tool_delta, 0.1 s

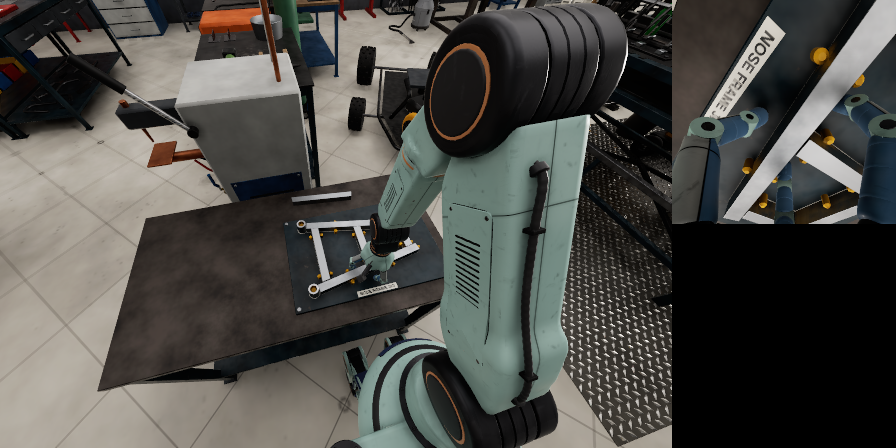R 117 682 285, -2 100 1, -41 -1 91, 80, tips 0 -27 147, 50 29 146, -50 30 146. Base. Camera 1510, 0 83 56, 100 0 0

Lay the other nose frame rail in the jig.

R500500498500500500499t500500500i500500500m500500500 B500500500
